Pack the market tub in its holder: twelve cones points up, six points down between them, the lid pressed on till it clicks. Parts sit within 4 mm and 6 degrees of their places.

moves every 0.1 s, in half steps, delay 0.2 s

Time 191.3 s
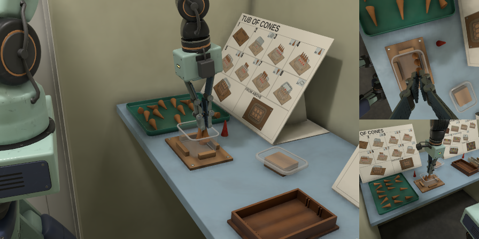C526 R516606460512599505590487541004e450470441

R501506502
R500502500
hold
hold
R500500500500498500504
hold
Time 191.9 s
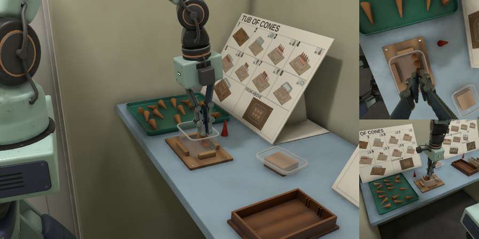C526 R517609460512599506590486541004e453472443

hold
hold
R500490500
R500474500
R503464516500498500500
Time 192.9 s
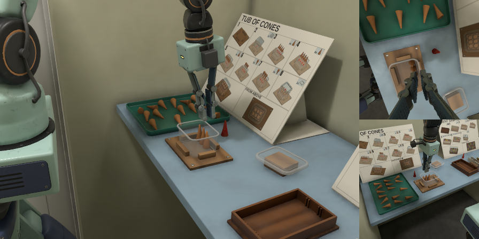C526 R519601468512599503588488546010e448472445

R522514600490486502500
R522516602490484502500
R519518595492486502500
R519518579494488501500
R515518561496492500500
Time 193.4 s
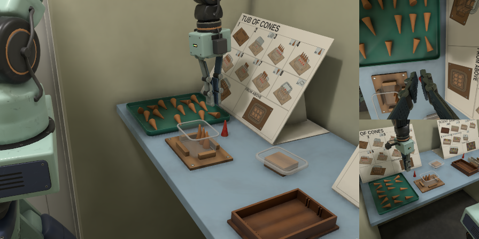C526 R524604496509599493581497558010e451489465

R510520542497494499500
R505516520
hold
hold
hold
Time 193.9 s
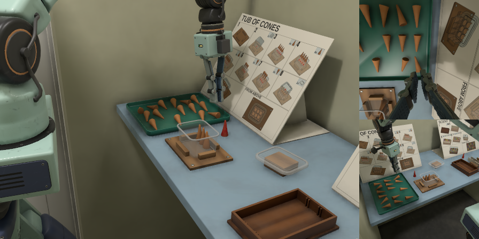C526 R527609510509599488577500564010e455501473

R501500502
hold
hold
R500500500500500500511
hold
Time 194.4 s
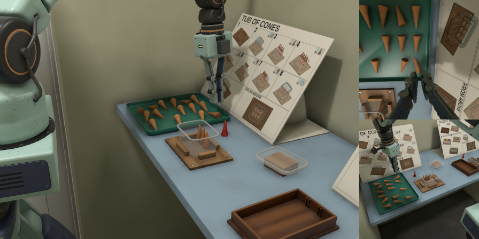C526 R527609511509599489577500564010e455501472

hold
hold
R498504501
R494512505
R491520509500498500500
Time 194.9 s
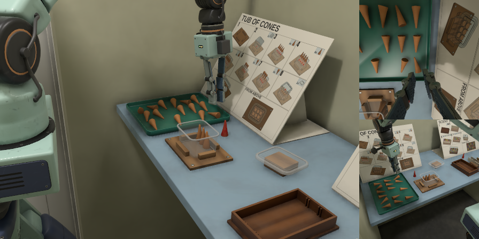C526 R527609511509599489577500564021e456501472

R490526511
R493530508
R496534502
R500530500
R500524500
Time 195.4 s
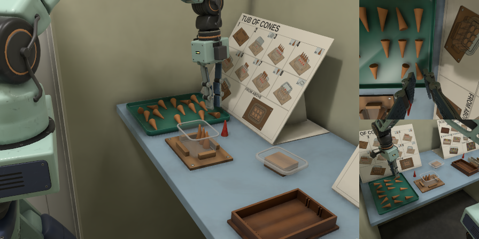C526 R525615512509599489576500565021e455504474

R500516500
hold
hold
R500500500500500500490
hold
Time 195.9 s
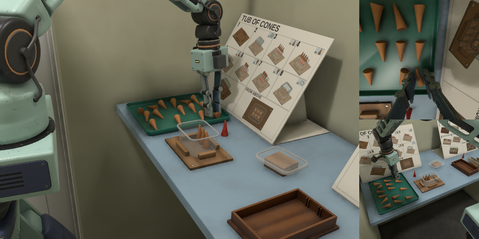C526 R525620512509599489576500565021e456507475

hold
hold
R500498500
R502484499
R503468497503502503500
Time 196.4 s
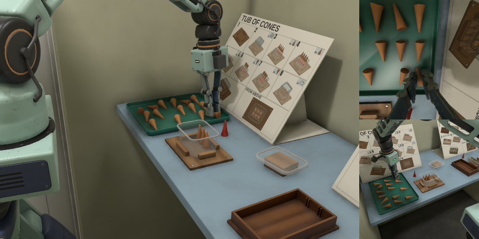C526 R525620512509599489576500565015e456507475

R506456484514508511500
R510452469525516521500
R515450456534520526500
R519454445538522526500
R520462438542522525500
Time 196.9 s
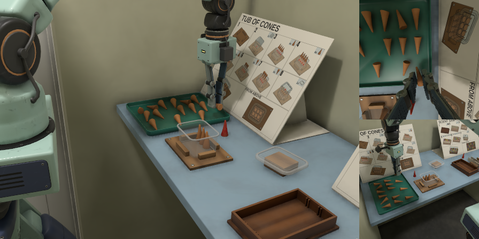C526 R527610508499600502581500558015e460498469

R522470433542522525500e560462409
R522480428543522522500e559476413
R521488426543522522500
R520494427544522519500
R521504426545522517500
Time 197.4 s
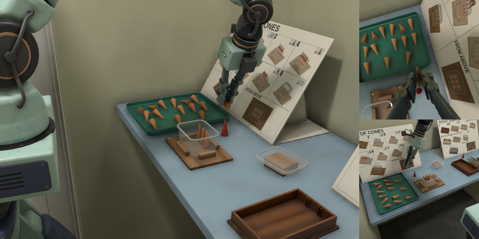C526 R533602490482589541592499540015e476486445

R520514427544522515500
R517524431545520512500
R516534438544520509500
R514544443544520509500
R509550456538518507500
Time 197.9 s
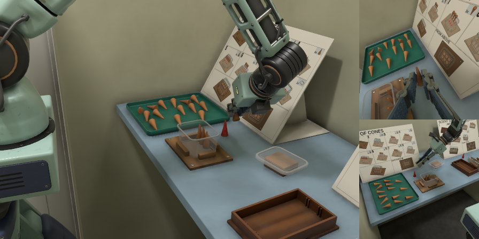C526 R538605471483561577598500521015e494490422

R506548471532516503500
R502540486518510501500
R500530496506504499500
R500522500500500500500
R500514500
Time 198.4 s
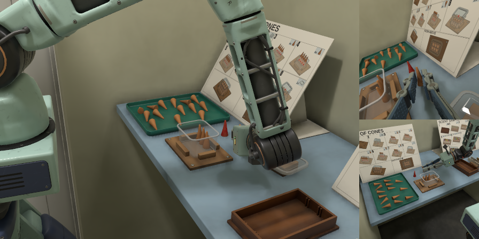C526 R540617462493537593600500508015e509509405

hold
hold
R500502500500500500510
R500502500500500500507
hold
hold
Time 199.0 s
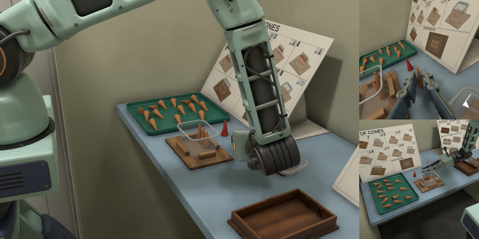C526 R540619462493537593600500508015e510512405

R500498500498500501500
R500496500488500499500
R500494500475500498500e475452538
R498490501462500498500
R498488501453500497500
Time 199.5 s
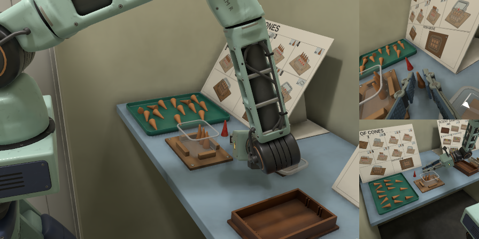C526 R540619462493540591600500508022e509510406

R500486500447500495500
R500488500446500496500
R499488503444500497500
R500488504444500497500
R502490505445498495500e427478591
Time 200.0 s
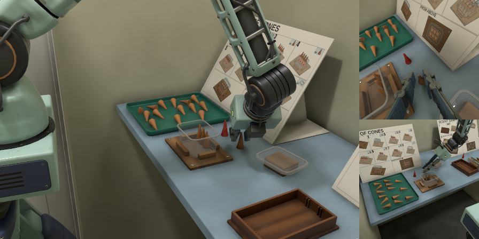C526 R540616463495574567600500508022e494491422

R502492505445498495500
R501492506446500496500
R502494504450500496500
R502496504461500496500
R499498503471500498500
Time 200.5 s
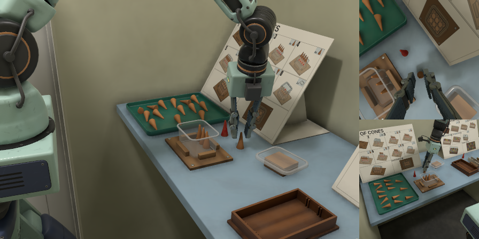C526 R540613464498598522600500508022e475486445

R500500500484500499500
hold
hold
hold
R500500500500500500485
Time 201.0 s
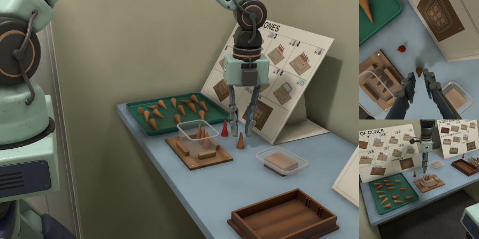C526 R540612465501600500600499508022e468490457

R500500500
hold
hold
R500498500
R500486500
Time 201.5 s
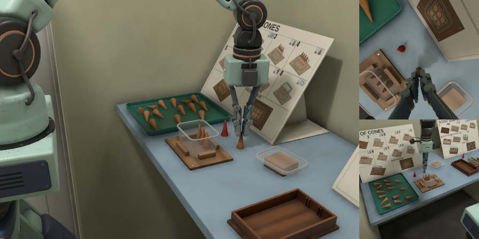C526 R540612465501600500600499508005e468490457

R497472499500498500497
R490454498498490496500
R478442495495484494500
R459436488494478492500
R445440481495474489500
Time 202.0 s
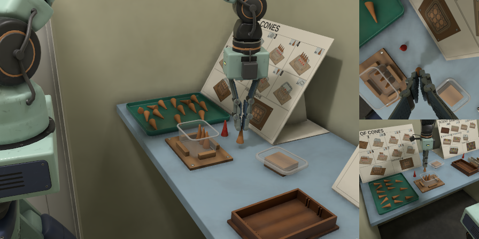C526 R539607464502600499599498511005e465487455

R435454477497474488500
R427472476496476491500
R435490479497480493500
R448502482498484495500
R465512485497488497500
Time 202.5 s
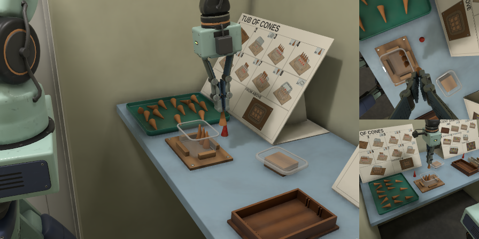C526 R524593459512599498594489533004e447470444

R481514491497492497500
R492510497
R497504499
hold
hold
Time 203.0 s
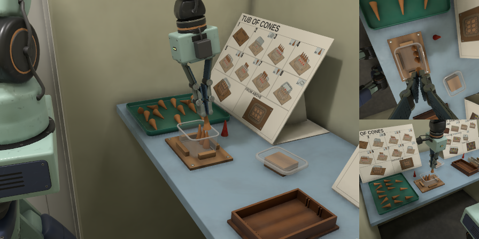C526 R516594456517599497590486542004e441467440

R503510501
R504524500
R509538500e521518526
R508546498e526522528
R508546498e528520522
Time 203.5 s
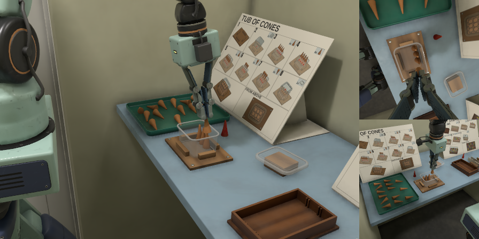C526 R516597456517599497590486542004e442468441

R506538499e527518516
R504526500e519512509
R502516499e511506504
R502508499e505504502
Re503500501
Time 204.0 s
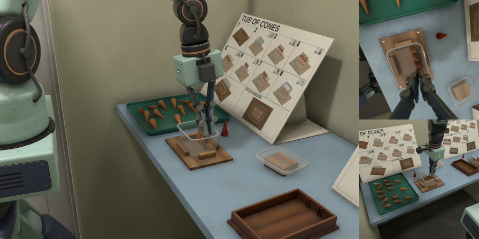C526 R518608456516599497590486542004e449473447

hold
hold
R499500498500500500504
hold
hold
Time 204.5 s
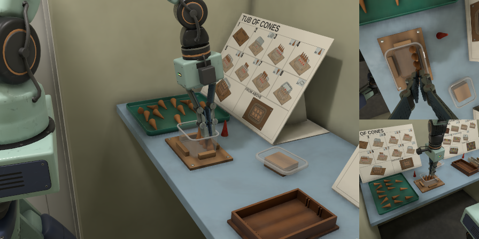C526 R518609456517599497590486542004e450473448

hold
R500498500
R500484500
R499468503500496500500
R492462512500478500500
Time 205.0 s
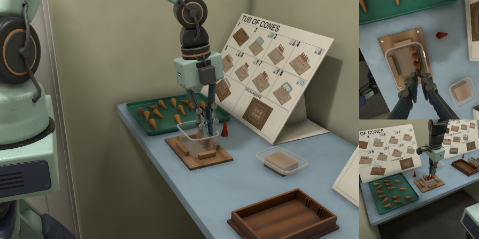C526 R518609456516599497590486542010e450473447

R487468524499458503500
R479482531497442503500
R477492537496432502500
R475498538498430501500
R475500538498428501500
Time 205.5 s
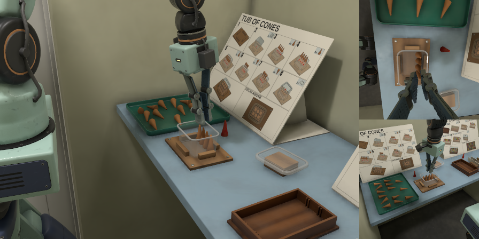C526 R515601461515599501571488570010e446468441

R475500538496428502500
R475500538496430502500
R476502539497430499500
R475502538497430499500
R475502538497430499500
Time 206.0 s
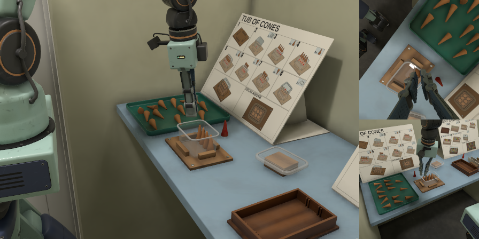C526 R508601471511599507512492599010e448467436

R475504538498430501500
R476504539497428499500
R476504539499428498500e511506504
R476504539499430498500
R477506537499430498500
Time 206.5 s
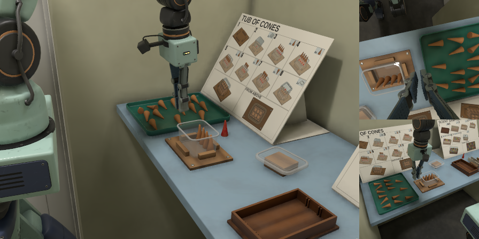C526 R501602482506599510447494585010e452467435

R475506538499430498500
R476506539501430497500
R477506541501430497500
R476508539501428497500
R476508539501428497500
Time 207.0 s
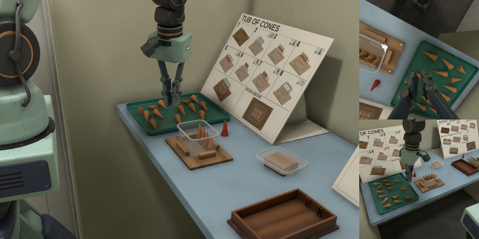C526 R496604491501599512409496541010e455469437

R477508537501430497500
R477508537501430497500
R475508538502432499500
R480510533502440499500
R484512527502450499500
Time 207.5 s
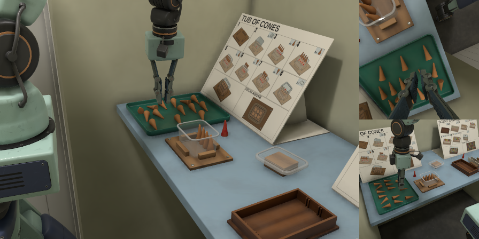C526 R488606503495599510405498469010e461473440

R488512521504464498500
R491512515502476499500
R497508508502488499500
hold
hold
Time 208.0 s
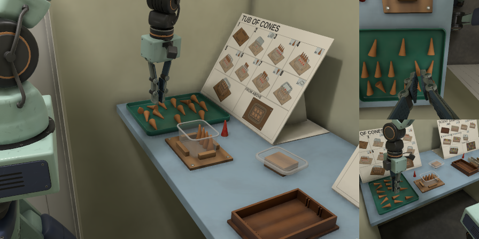C526 R485609509492599509422500437010e466477443

hold
R505508496500500500508
R508516494
R511524491501500502500
R510528493e510514508
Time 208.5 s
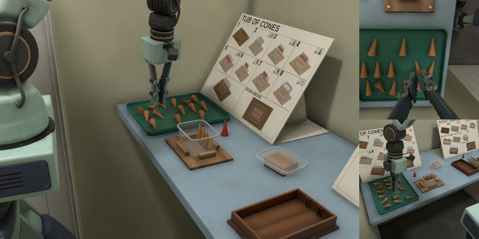C526 R485610508492599510423500437011e467478443

R506530495
R502530499
R502526499
R500522500
hold
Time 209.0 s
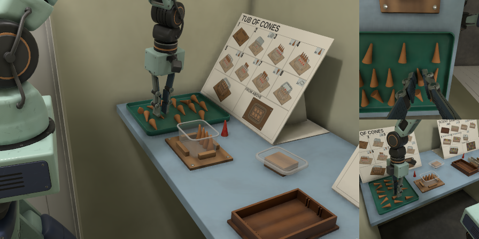C526 R487618507491599510423500437018e470482445

hold
R500500500
hold
R500500500500500500491
R500500500
hold
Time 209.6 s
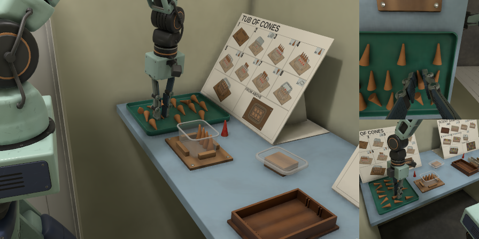C526 R487620507491599510423500437018e471483447

hold
R500498500
R502484499497500499500
R507466497495502498500
R524448485486504489500
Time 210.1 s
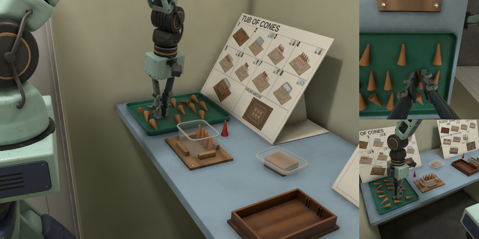C526 R487620507491599510423500437012e470483447

R541442470475506479500
R560446459466508474500
R576454450461512472500
R584464444458512471500
R585472441456510472500
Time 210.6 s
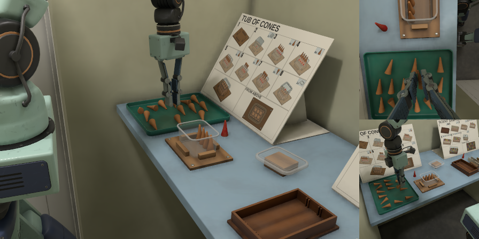C526 R498606500507599490419500441012e461478448

R587482440456510472500
R589488440457512473500
R590496441457510473500
R590504441458510475500
R587512440456510476500
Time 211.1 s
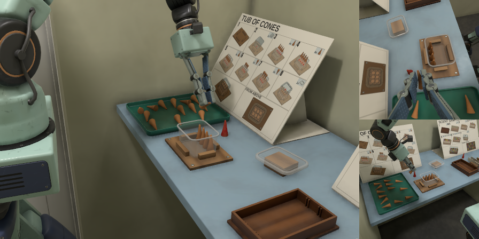C526 R521600484527584452413500450012e459487459

R585518441457510478500
R582530445457508478500
R577540447460508479500
R561548456466506483500
R545550468473504488500
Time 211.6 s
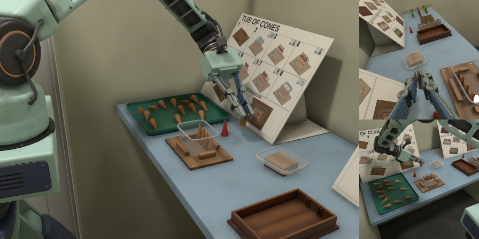C526 R543605469535552422409500459011e467512473

R524544485483502492500
R510534493
R502522499
R500514500
hold
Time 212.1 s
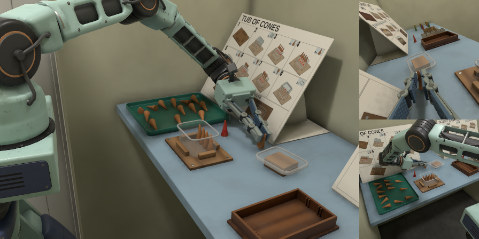C526 R551615464536535414408500462011e474538476

hold
hold
R500502500500500500510
hold
hold
hold
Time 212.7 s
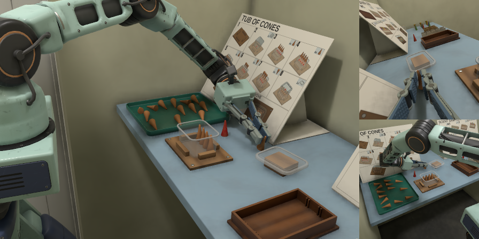C526 R551617464536536414408501462012e474539476

R500498500505500502500
R498496501516500506500
R500492500529500511500
R500490500541500517500
R500490500547502520500
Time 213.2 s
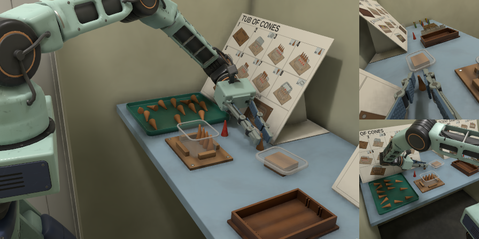C526 R551617464535540416408501462022e474535476

R500490500552500522500
R500492500552500522500e520398429
R499490498551502521500
R500492500551502521500
R503492497551500521500
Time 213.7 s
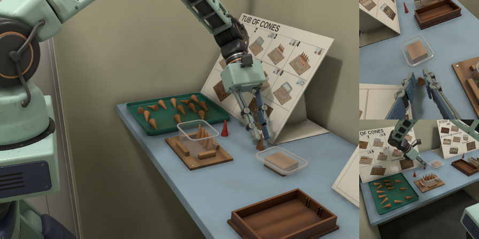C526 R552614463524577441408500462022e479506462

R502494495549500521500
R501496497547500520500
R503496497543500518500
R503496497533500514500
R501500497519500509500
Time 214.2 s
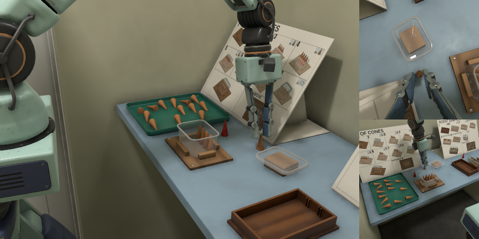C526 R552613463507598482407500462022e487491437

R500502500509500505500
hold
R500500500
hold
R500500500500500500485
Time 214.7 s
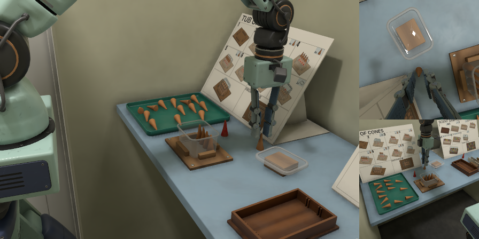C526 R552612462500600499407500462022e491489426

R503500501
hold
hold
R497492499
R497476499498500501500
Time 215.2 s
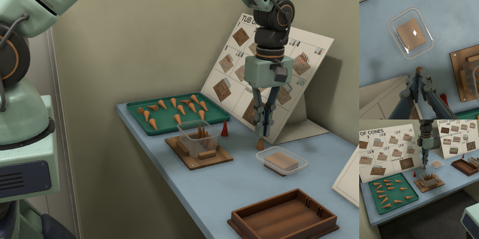C526 R553612462500600499407500462005e491489426

R481458498496500502497
R455446492495498504500
R430444486494498505500
R416450484492498506500
R407460483490498507500
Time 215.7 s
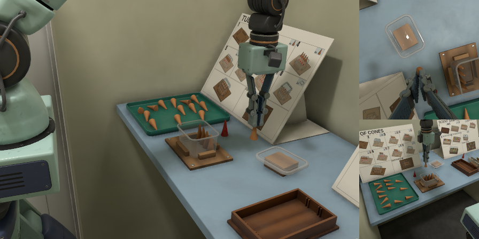C526 R546603461498600496408497461004e486484425

R404468482488498508500
R408476481491498509500
R417486483493498508500
R437498487492498506500
R456510491
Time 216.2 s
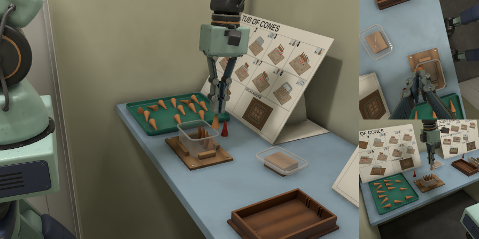C526 R522593456494599489409490460004e471471422

R478512495497500503500
R492506497
hold
hold
hold
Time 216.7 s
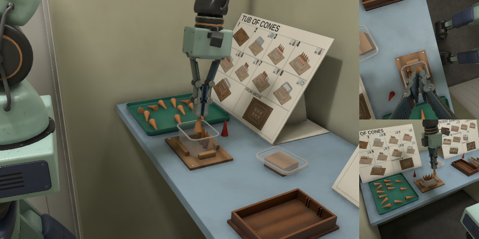C526 R514595455491599485409486460004e467469422

R500512500
R499524498
R498540495
R495548494
R495546494
R496540495
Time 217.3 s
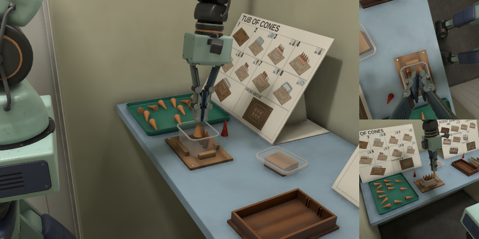C526 R513600454491598485409486460004e469470424

R498528496
R498518496
R499508498
hold
hold
